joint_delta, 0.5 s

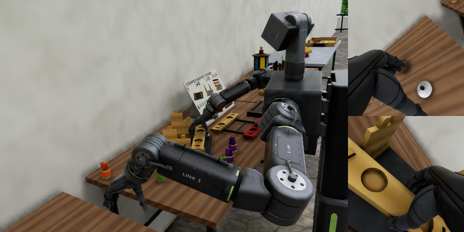R joints 72 64 -91 117 46 -52 52, 500 -215 82, 0 0 -100, 96 28 0, 58, tips 13 4 105, 18 74 105, 4 74 105, -10 75 102, -24 71 92. L joints 121 106 -103 101 88 -71 -4, 400 550 251, 0 0 -100, -100 0 0, 81, tips 13 10 103, 18 -89 104, 3 -90 105, -11 -90 102, -24 -88 86. Torso joints 736. Base. Camera -9 1044 728, 43 -83 -36, -90 -42 -9

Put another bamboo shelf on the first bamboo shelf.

R556545537536591449455523t500489499i499512500m499512500r500512500l500513496 L500500500501500500500500
